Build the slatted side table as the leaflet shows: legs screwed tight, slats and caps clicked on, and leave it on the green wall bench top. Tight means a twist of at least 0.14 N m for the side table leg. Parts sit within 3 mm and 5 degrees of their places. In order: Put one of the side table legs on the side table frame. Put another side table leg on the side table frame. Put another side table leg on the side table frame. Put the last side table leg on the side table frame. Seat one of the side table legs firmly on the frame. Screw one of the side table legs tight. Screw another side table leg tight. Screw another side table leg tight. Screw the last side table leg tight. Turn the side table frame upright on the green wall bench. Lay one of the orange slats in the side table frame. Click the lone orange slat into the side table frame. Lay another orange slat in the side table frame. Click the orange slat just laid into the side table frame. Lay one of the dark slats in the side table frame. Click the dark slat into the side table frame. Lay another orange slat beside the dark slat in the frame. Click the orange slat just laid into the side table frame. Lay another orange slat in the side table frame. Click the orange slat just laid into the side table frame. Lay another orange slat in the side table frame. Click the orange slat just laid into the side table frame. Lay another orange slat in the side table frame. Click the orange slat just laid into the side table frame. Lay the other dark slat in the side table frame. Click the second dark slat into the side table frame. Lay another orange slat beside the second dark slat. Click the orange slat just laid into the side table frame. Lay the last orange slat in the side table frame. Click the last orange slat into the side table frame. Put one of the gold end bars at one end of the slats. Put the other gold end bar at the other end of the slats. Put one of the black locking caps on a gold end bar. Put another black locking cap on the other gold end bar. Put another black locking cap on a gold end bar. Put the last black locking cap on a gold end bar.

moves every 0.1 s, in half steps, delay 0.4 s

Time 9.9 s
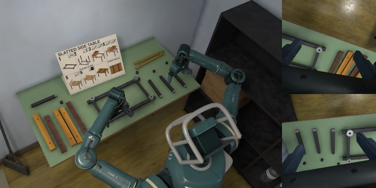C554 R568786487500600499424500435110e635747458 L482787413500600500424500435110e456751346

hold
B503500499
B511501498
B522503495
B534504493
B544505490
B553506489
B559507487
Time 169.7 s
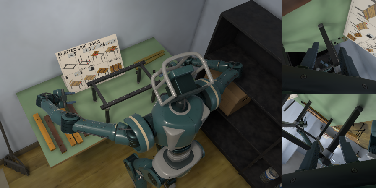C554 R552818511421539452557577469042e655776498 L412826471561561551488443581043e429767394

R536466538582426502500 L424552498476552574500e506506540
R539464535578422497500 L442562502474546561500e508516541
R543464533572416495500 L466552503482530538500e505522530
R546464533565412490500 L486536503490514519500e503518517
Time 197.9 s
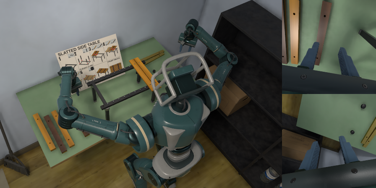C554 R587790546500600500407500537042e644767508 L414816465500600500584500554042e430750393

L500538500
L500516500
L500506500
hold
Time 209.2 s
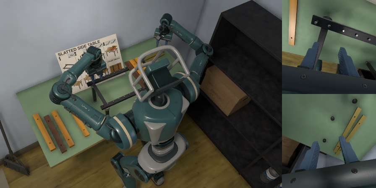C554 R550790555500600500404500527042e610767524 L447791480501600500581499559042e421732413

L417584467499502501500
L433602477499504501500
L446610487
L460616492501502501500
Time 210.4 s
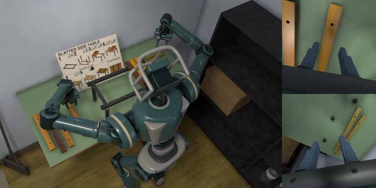C554 R550790555500600500404500527042e610767524 L409839463500600500584500555042e408756394

hold
L501504499
L503520494
L505538489
L505546489500498500500
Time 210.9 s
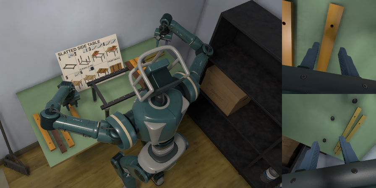C554 R550790555500600500404500527042e610767524 L410842464500600500584500555042e408758395

L504544493
L504538496
L501528499
L500514500
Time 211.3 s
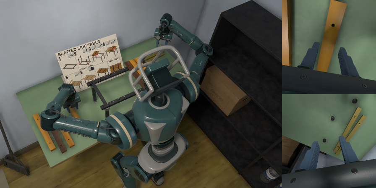C554 R550790555500600500404500527042e610767524 L410847462500600500584500555042e408760395

hold
hold
L500500500500500500460
L500500500500500500460
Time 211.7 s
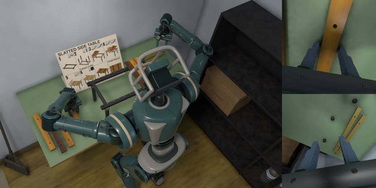C554 R550790555500600500404500527042e610767524 L411854461500600500583500555042e408764396

L500500500500500500463
hold
L500496500
L500474500
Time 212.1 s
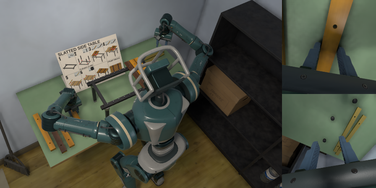C554 R550790555500600500404500527042e610767524 L411855461500600500583500555033e408764396

L500444500
L501406504
L506380506e503444480
L513366510e507436487
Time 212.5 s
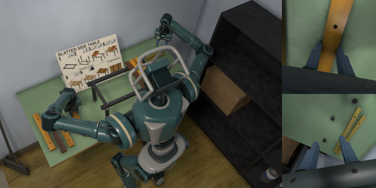C554 R550790555500600500404500527042e610767524 L411854461500600500583500555031e408764396

L521364515
L533368524499502499500
L544374532
L560382541
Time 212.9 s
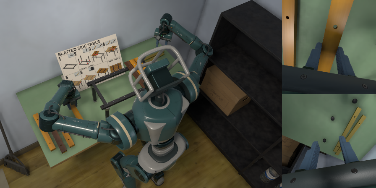C554 R549790555500600500404500527042e610767524 L412833462499600501583500555031e408756392

L574398547
L590412554500502500500e535446565
L601428559
L611446560500502500500
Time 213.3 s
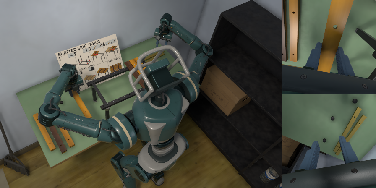C554 R550790555500600500404500527042e610767524 L419806467500600500584500555031e411744392

L616462562
L621476562500502500500
L624486562500502500500
L624498559e572486584
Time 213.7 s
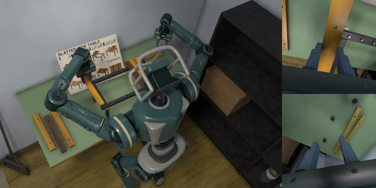C554 R550790555500600500404500527042e610767524 L439789479500600500584500554031e417734405

L624508559501502499500e578492581
L621520556501502499500e579502577
L617530552
L594542541
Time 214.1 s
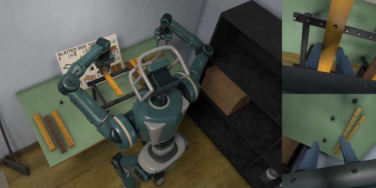C554 R550790555500600500404500527042e610767524 L464784492499600500585501553031e429729423

L570550529501502499500
L536544515
L513532507
L501518501
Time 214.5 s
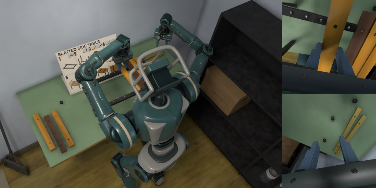C554 R550790555500600500404500527042e610767524 L489789503500600500585500552031e446729439

hold
hold
hold
L499506499497500500500
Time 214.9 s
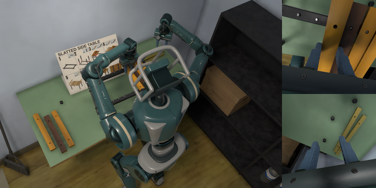C554 R550790555500600500404500527042e610767524 L496797506500600500586500552031e452733446

L499512499
L500514500
L500512500
L500508500
L500506500
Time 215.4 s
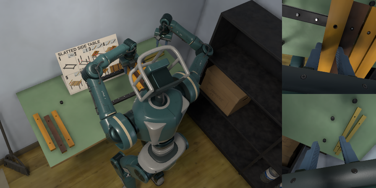C554 R550790555500600500404500527042e610767524 L496798506500600499586500551031e452734446

hold
L500502500
hold
hold
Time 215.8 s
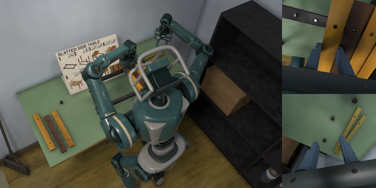C554 R550790555500600500404500527042e610767524 L496800506500600499586500551031e452735446

L500500500500500500511
hold
hold
hold
L500494494
